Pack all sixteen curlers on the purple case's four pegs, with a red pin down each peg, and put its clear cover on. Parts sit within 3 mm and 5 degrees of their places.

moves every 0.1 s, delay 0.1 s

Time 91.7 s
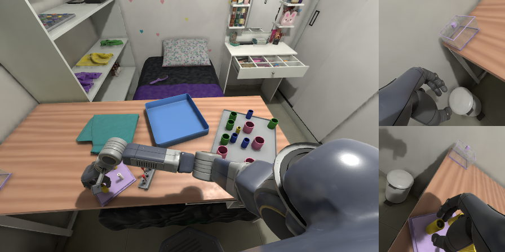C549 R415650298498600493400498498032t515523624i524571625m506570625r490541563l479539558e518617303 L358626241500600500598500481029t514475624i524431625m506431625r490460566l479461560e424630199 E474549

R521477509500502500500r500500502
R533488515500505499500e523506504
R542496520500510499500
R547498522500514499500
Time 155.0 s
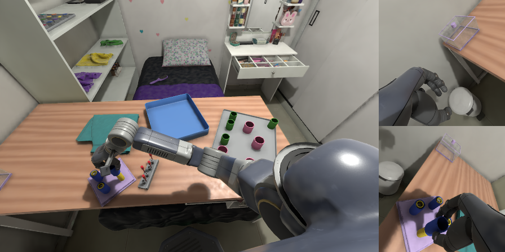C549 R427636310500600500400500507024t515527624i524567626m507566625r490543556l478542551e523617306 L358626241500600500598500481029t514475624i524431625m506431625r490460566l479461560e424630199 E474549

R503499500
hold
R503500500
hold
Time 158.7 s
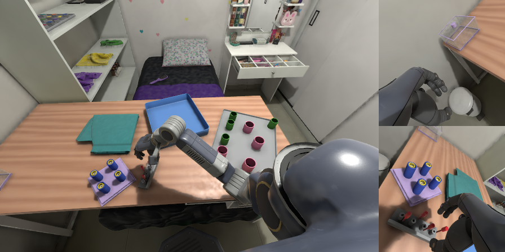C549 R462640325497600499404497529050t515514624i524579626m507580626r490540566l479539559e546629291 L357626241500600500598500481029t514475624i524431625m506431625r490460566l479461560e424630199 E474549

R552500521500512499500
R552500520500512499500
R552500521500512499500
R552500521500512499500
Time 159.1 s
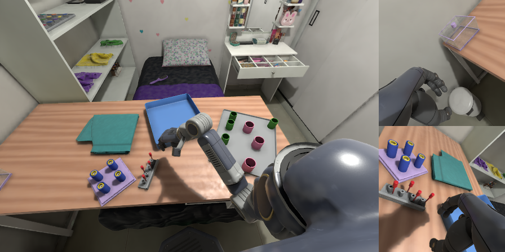C549 R484640334497600499411498546050t515514624i524579626m507580626r490540566l479539559e551633279 L357626241500600500598500481029t514475624i524431625m506431625r490460566l479461560e424630199 E474549

R551500520500512499500
R551500520500512499500
R551500520500512499500
R551500521500512499500
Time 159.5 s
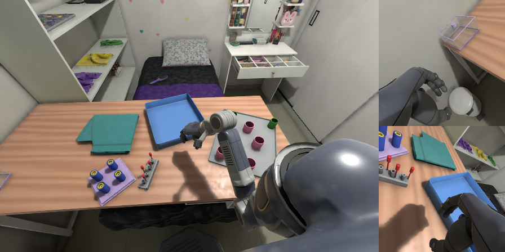C549 R507640344498600500421499562050t515514624i524579626m507580626r490540566l479539559e552635273 L357626241500600500598500481029t514475624i524431625m506431625r490460566l479461560e424630199 E474549

R551500521500512499500
R551499521500512499500e511497506
R551499520500512499500
R551500520500512499500
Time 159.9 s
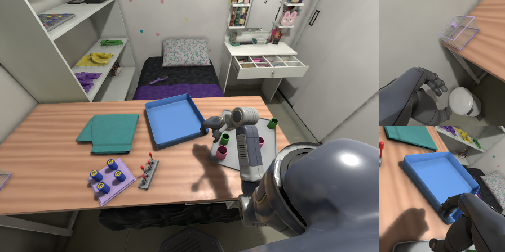C549 R529640353499600500434500575050t515514624i524579626m507580626r490540566l479539559e555634273 L357626241500600500598500481029t514475624i524431625m506431625r490460566l479461560e424630199 E474549

R547503519500511499500
R541507517500510499500
R528510511501507499500
R514511504
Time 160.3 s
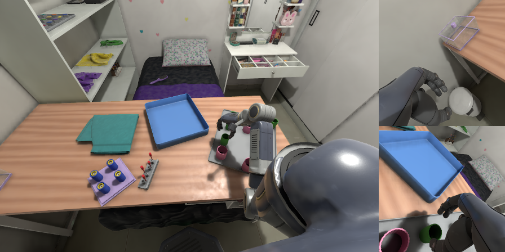C549 R548643361500600499447500585050t515514624i524579626m507580626r490540566l479539559e559633277 L357626241500600500598500481029t514475624i524431625m506431625r490460566l479461560e423630199 E474549

R504507500
R501503499500500500500
R500500499
hold
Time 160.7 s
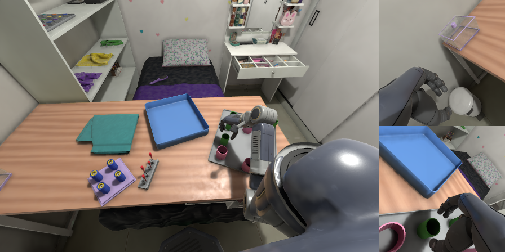C549 R550646362500600500448500585050t515514624i524579626m507580626r490540566l479539559e559633276 L357626241500600500598500481029t514475624i524431625m506431625r490460566l479461560e424630199 E474549

hold
hold
R500500499
R499500499
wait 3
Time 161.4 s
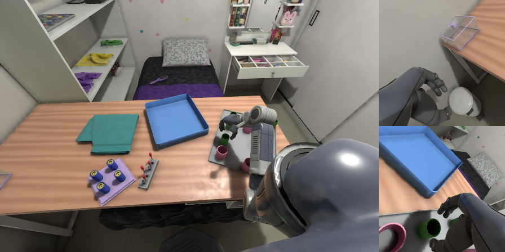C549 R550646362500600500448500585050t515514624i524579626m507580626r490540566l479539559e558633276 L357626241500600500598500481029t514475624i524431625m506431625r490460566l479461560e424630199 E474549

R500503499
R499508499
R499514500
R500517500
R501515499
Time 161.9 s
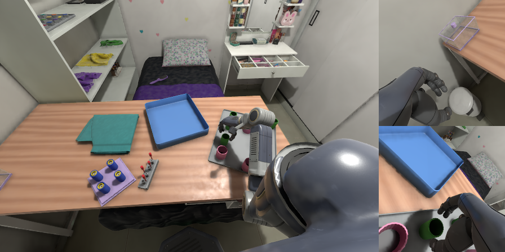C549 R549649362500600500448500585050t515514624i524579626m507580626r490540566l479539559e557633274 L357626241500600500598500481029t514475624i524431625m506431625r490460566l479461560e424630199 E474549

R501511499t500506500i500495500m500495500
R501506499m500489499
R501503499t500506500i500494500m500494500
Rt500504500i500493500m500494500
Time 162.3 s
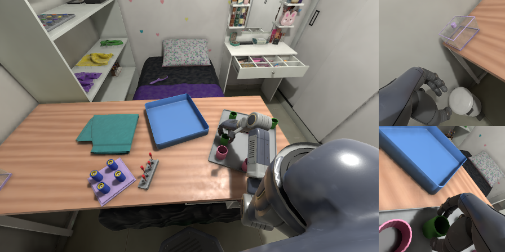C549 R549654362500600500448500585043t515518624i524576626m507575626r490540566l479539559e556634272 L357626241500600500598500481029t514475624i524431625m506431625r490460566l479461560e424630199 E474549

Rt500504500
Rt500499500
Rt500504499i499498499m500499499
Rt501509499i499496499m499497499r500500498l500500498
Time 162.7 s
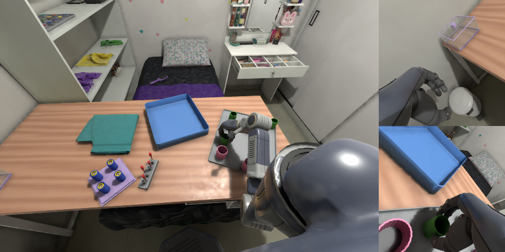C549 R549655362500600500448500585036t515520625i524571626m507570626r490540566l479539559e556634272 L357626241500600500598500481029t514475624i524431625m506431625r490460566l479461560e424630199 E474549

Rt501513497i499495498m499496498r500500497l501500497
R500499499t501512498
R500493499t501512498i499493499m500494499r500500497l501501497
R500485499i499492499m500494499r500500497
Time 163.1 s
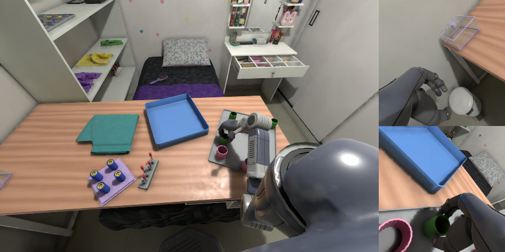C549 R549654362500600500448500585034t515522624i524571625m506570625r490540563l479539557e556634272 L357626241500600500598500481029t514475624i524431625m506431625r490460566l479461560e424630199 E474549

R501472500l500500498
R500460499r500500497l500500498
R494456497e515492520
R485460494
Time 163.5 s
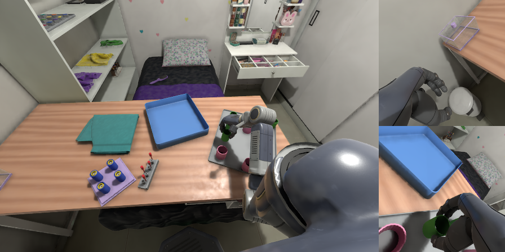C549 R549643362500600500448500585034t515521624i524570626m506569625r491540560l479540554e559633277 L357626241500600500598500481029t514475624i524431625m506431625r490460566l479461560e424630199 E474549

R471472489500499500500i499494499r499501498l500501498
R459485485500497500500
R452494483500493500500
R450498482500490500500t500511498m500496498r500501499l500501499
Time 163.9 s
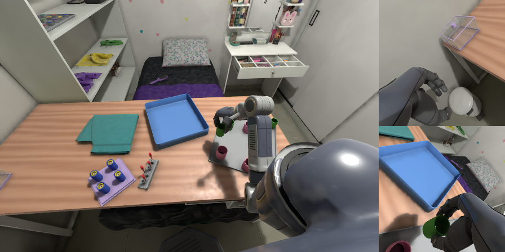C549 R537631357500600500446500584034t515521624i523570626m506569625r490541558l479541552e560631281 L357626241500600500598500481029t514475624i524431625m506431625r490460566l479461560e423630199 E474549

R449500481500489501500
R450500481500489501500r500501499
R450500481500489500500m500495499r500501499
R449500482500489500500t501512498i500493498r500502499e496498510
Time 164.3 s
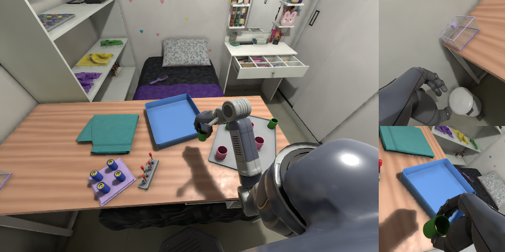C549 R515630350500600500434500575034t514521624i523570626m506570625r490542557l478542551e556632281 L357626241500600500598500481029t514475624i524431625m506431625r490460566l479461560e424630199 E474549

R449500482500489501500
R450499482500488501500
R450499482500488500500
R450499482500489500500
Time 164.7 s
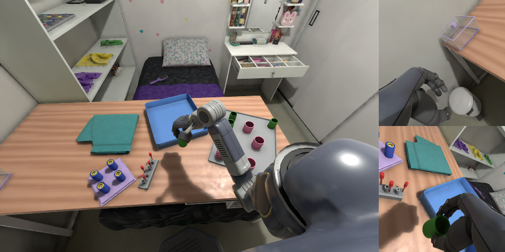C549 R492630342500600500422500562033t514521624i524570625m506569625r490543556l478542551e553631286 L357626241500600500598500481029t514475624i524431625m506431625r490460566l479461560e424630199 E474549

R450500482500489501500
R450500481500489501500
R450499481500489501500
R450499482500489501500e479486523
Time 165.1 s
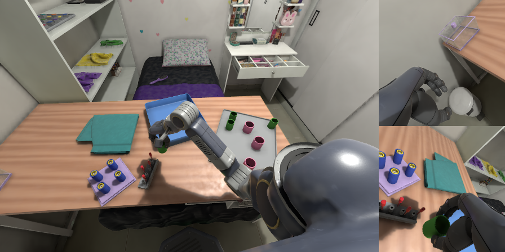C549 R470630334501600500412501548033t514521624i524570625m506569625r490543556l478542551e546627295 L357626241500600500598500481029t514475624i524431625m506431625r490460566l479461560e424630199 E474549

R450500482500489501500
R450500482500489501500
R450499482500488501500
R450498482500488501500
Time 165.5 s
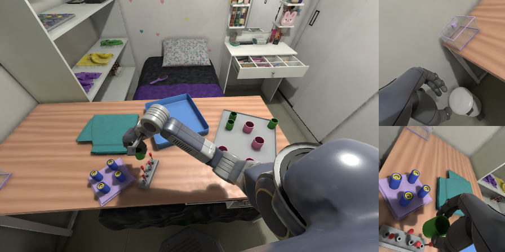C549 R447631326501600500405501532033t514521624i524570625m506569625r490543556l478542551e536621304 L357626241500600500598500481029t514475624i524431625m506431625r490460566l479461560e424630199 E474549

R450499482500489501500
R451499483500489501500
R451499483500489501500
R451500483500489501500
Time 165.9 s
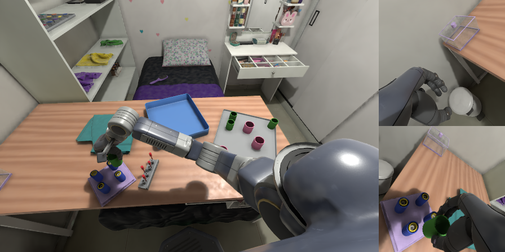C549 R425631318501600500401501515033t514521624i524570625m506569625r490543556l478542551e520612309 L357626241500600500598500481029t514475624i524431625m506431625r490460566l479461560e424630199 E474549

R455504484500490501500
R463508487500492501500e472482495
R478511492500495501500
R491512497
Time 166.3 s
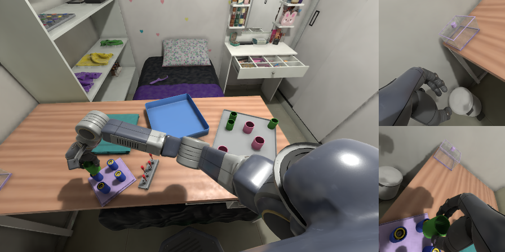C549 R405633311501600499400501500033t514521624i524570625m506569625r490543556l478542551e505603308 L358626241500600500598500481029t514475624i524431625m506431625r490460566l479461560e424630199 E474549

R499508500500499501500
hold
R502499501501500501500
hold
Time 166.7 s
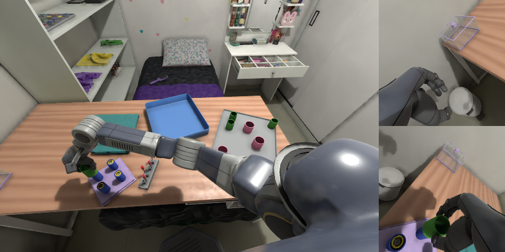C549 R402636310501600499400501498033t514521624i524570625m506569625r490543556l478542551e503603307 L358626241500600500598500481029t514475624i524431625m506431625r490460566l479461560e424630199 E474549

hold
hold
hold
R503499500
hold
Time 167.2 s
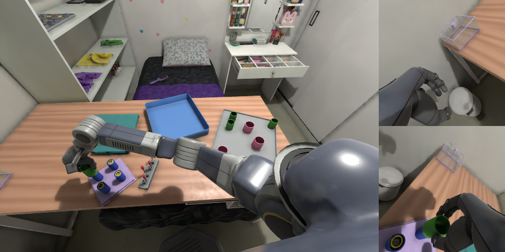C549 R402636310500600500400500498033t514521624i524570625m506569625r490543556l478542551e503603307 L358626241500600500598500481029t514475624i524431625m506431625r490460566l479461560e424630199 E474549

hold
hold
R502501500
R502503500
R502506500
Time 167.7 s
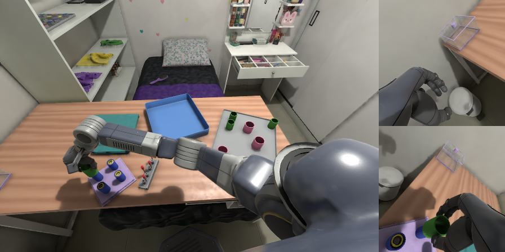C549 R403636311500600500400500498033t514521624i524570625m506569625r490543556l478542551e504603307 L358626241500600500598500481029t514475624i524431625m506431625r490460566l479461560e424630199 E474549

R502508500
R501512499
R501516499
R501522499
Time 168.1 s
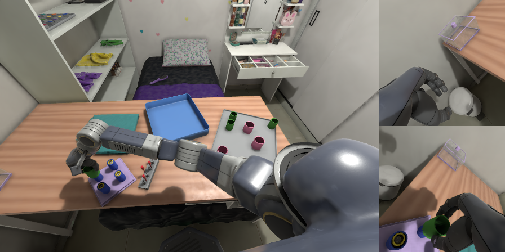C549 R403641311500600500400500498033t514521624i524570625m506569625r490543556l478542551e504605306 L358626241500600500598500481029t514475624i524431625m506431625r490460566l479461560e424630199 E474549

R501525500501500500500
R501521499
R501512499t502509498i499495499m500496499
R502506499t501503500i500498500m500499500
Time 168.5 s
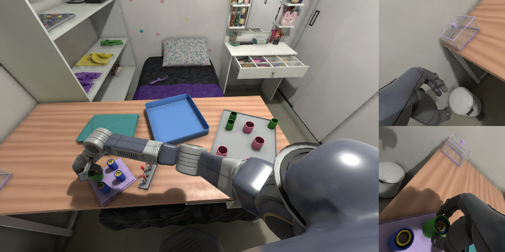C549 R402651311500600501400501498034t514521624i524570625m506569625r490543556l478542551e505607304 L358626241500600500598500481029t514475624i524431625m506431625r490460566l479461560e424630199 E474549

R502503499t500499500i500501500m500501500
Rt499498500i500502500m500502500
Rt499497500i500503500m500504500
Rt500496500i500504500m500505500
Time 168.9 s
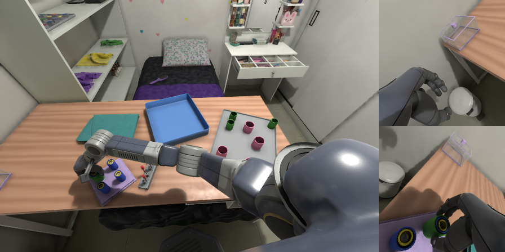C549 R402652311500600501400500498037t515519624i524572626m506571625r490543556l478542551e505608303 L358626241500600500598500481029t514475624i524431625m506431625r490460566l479461560e424630199 E474549

R501499500t500494500i500508500m500508500r500498504l501498502
Rt501496500r500499503l500499503
Rr500498507l501498506
Rr500500504l500499505
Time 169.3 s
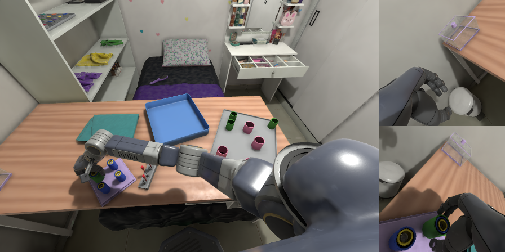C549 R402652311500600501400500498050t515514624i524579626m506579626r490542559l478540553e505608303 L358626241500600500598500481029t514475624i524431625m506431625r490460566l479461560e424630199 E474549

R501495499r500499503l500499502
R501488500r500500502l500500502
R505479501
R509472503r500500502
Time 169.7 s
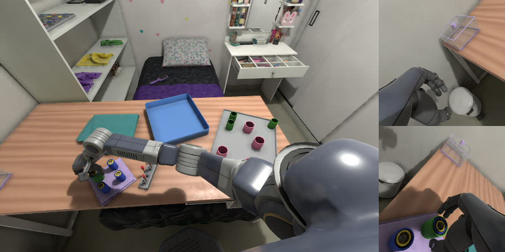C549 R403649311500600501400500498051t515513624i524580626m506580626r490541563l478539557e505607304 L358626241500600500598500481029t514475624i524431625m506431625r490460566l479461560e424630199 E474549

R520476509500501500500r500500502l500500502
R532486515500503500500e524507511
R542495519500506500500r500499501
R548499521500508500500r500499501l501500500
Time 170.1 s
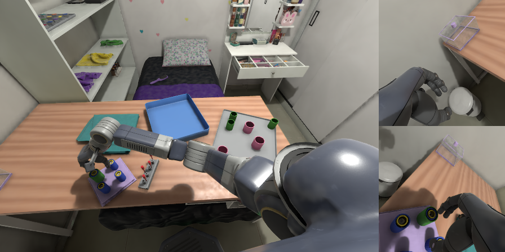C549 R413641316500600501400500501051t515513624i524580626m506580626r490541565l478539560e511609307 L358626241500600500598500481029t514475624i524431625m506431625r490460566l479461560e424630199 E474549

R550500522500509499500
R549499523499509499500
R549500523499509500500
R550500523500510500500
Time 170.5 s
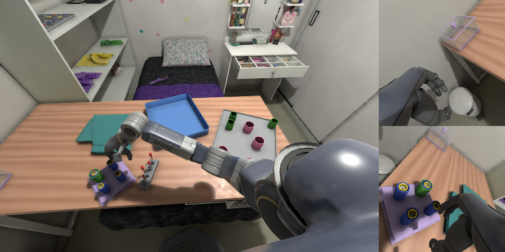C549 R433640326500600501401500515051t515513624i524580626m506580626r490540566l479539559e527617307 L358626241500600500598500481029t514475624i524431625m506431625r490460566l479461560e424630199 E474549

R550500523500510499500
R550500523500509499500e528511489
R549500523500509500500e526509488
R549500523500510500500e523509486
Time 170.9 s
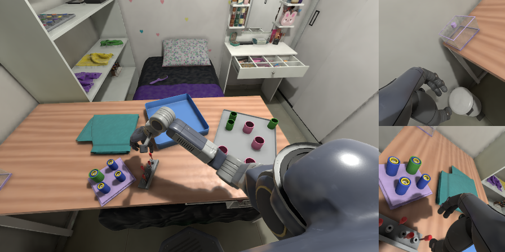C549 R455641336500600501404500529051t515513624i524580626m506580626r490540566l479539559e541624301 L357626241500600500598500481029t514475624i524431625m506431625r490460566l479461560e424630199 E474549

R549499523500510499500
R549499522500509499500
R549500522500509500500
R550500523500509500500
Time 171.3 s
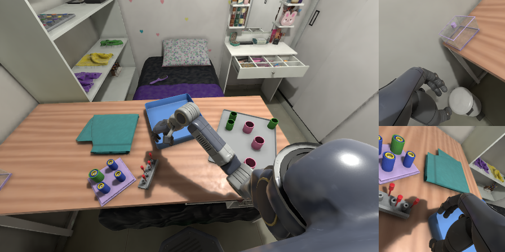C549 R476640346500600501410500543051t515513624i524580626m506580626r490540566l479539559e550628294 L357626241500600500598500481029t514475624i524431625m506431625r490460566l479461560e424630199 E474549

R550499523500510500500
R549499523500510499500
R548500522499509499500
R548500523500509500500
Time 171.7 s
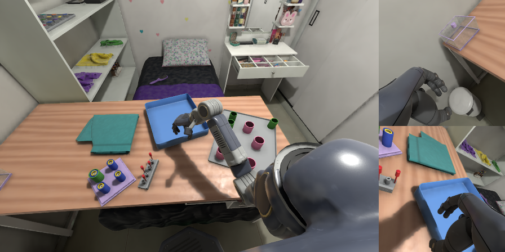C549 R497640357500600501417500556051t515513624i524580626m506580626r490540566l479539559e555629289 L357626241500600500598500481029t514475624i524431625m506431625r490460566l479461560e424630199 E474549

R549500523500510500500e513498500
R549499522500510500500
R549499522500509500500
R549500523500509500500
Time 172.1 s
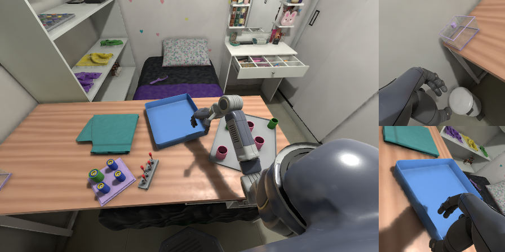C549 R518640367500600500426500567051t515513624i524580626m506580626r490540566l479539559e560629289 L357626241500600500598500481029t514475624i524431625m506431625r490460566l479461560e424630199 E474549

R549500523500510500500
R549499523500510500500
R549499522500510499500
R549499522500509499500
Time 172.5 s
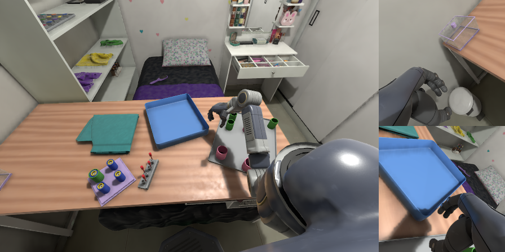C549 R540641377499600500436500577051t515513624i524580626m506580626r490540566l479539559e564626291 L357626241500600500598500481029t514475624i524431625m506431625r490460566l479461560e423630199 E474549

R545502521501509500500
R541506519501508500500e513491507
R528510512500506500500
R515511505
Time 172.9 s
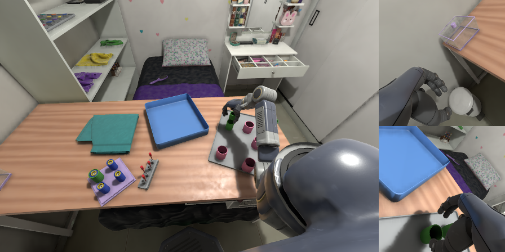C549 R559642386500600500447500585051t515513624i524580626m506580626r490540566l479539559e569622295 L357625241500600500598500481029t514475624i524431625m506431625r490460566l479461560e423630199 E474549

R504508501
hold
hold
R500499499
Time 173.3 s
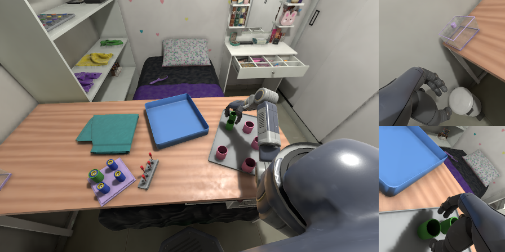C549 R561645387499600500448500585051t515513624i524580626m506580626r490540566l479539559e570622295 L357626241500600500598500481029t514475624i524431625m506431625r490460566l479461560e423630199 E474549

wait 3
R499499499
hold
R499500498
hold
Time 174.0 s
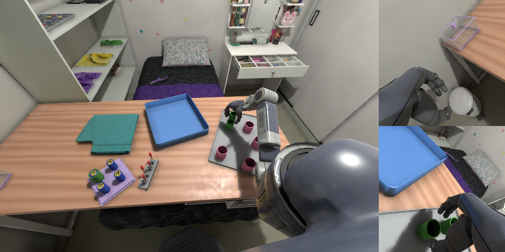C549 R560645387499600500448500585051t515513624i524580626m506580626r490540566l479539559e570622295 L357626241500600500598500481029t514475624i524431625m506431625r490460566l479461560e423630199 E474549

hold
R501503500
R501507500
R500513500
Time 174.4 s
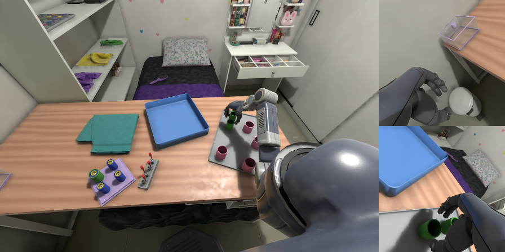C549 R560646387500600500448500585051t515513624i524580626m506580626r490540566l479539559e570622295 L357626241500600500598500481029t514475624i524431625m506431625r490460566l479461560e423630199 E474549

R500517499
R500515499
R500510499t500504500i499495500m500495500
R501506499t500511500i499489500m500489500
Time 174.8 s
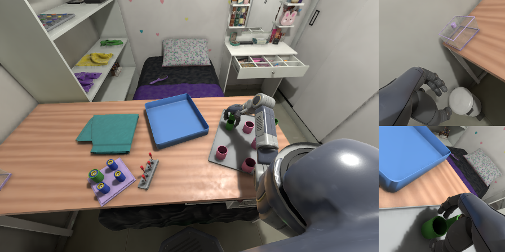C549 R560652387499600500448500585051t515513624i524580626m506580626r490540566l479539559e569623294 L357626241500600500598500481029t514475624i524431625m506431625r490460566l479461560e423630199 E474549

R501503499t500505500i499498500m500498500r500500499
Ri500498500m500497500r499500500
Rt500500499i500498500m500498500
Rt500505499i500494499m500494499r500500499l500500499
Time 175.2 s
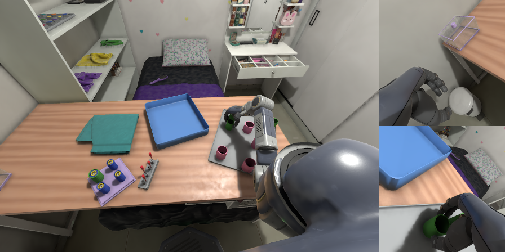C549 R561654387499600500448500585040t515520624i523575626m506574626r490540566l479539559e568624293 L357625241500600500598500481029t514475624i524431625m506431625r490460566l479461560e423630199 E474549

Rt500510498i500493499m500494498r500500497l500500497
R500499499t501511498i500494499m500494498
Rt501511498r500500497
R500498499r500500497l501501498
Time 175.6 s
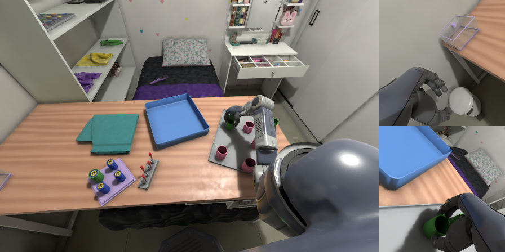C549 R561654387499600500448500585035t515521624i524571625m506570625r490540563l479539557e568624293 L357626241500600500598500481029t514475624i524431625m506431625r490460566l479461560e423630199 E474549

R500493499i499494499l501501498
R500484499r500500497l501501498
R500471499r500501497l500500498
R499460499
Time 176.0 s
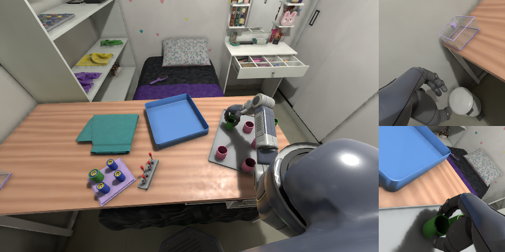C549 R560651387500600500448500585034t515521624i524570625m506570625r490540561l479540555e569623294 L357625241500600500598500481029t514475624i524431625m506431625r490460566l479461560e423630199 E474549

R493456496i499495499r500501497l500500498
R484459492
R471472486500499500500
R459486481500497500500r500501499l500501499e492505496
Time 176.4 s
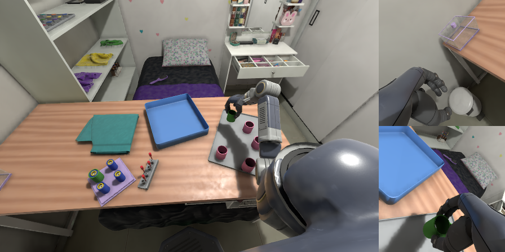C549 R557634386500600500448500585034t515521624i524570625m506570625r490541557l478540552e570620298 L357625241500600500598500481029t514475624i524431625m506431625r490460566l479461560e423630199 E474549

R452496478500494500500e490508493
R450499477500492500500
R449500477500491500500r499502499l500501499
R450499477500491500500
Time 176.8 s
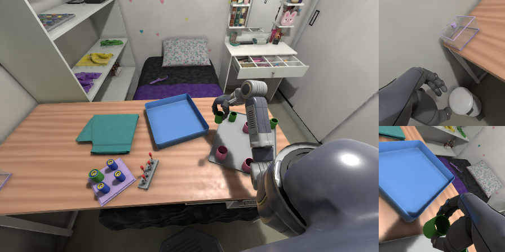C549 R537630377500600500441500581034t515521624i524570625m506570625r490542556l478541552e566623296 L357626241500600500598500481029t514475624i524431625m506431625r490460566l479461560e424630199 E474549

R451499477499490500500
R450499477499490500500
R450500477500491501500
R450500477500491501500
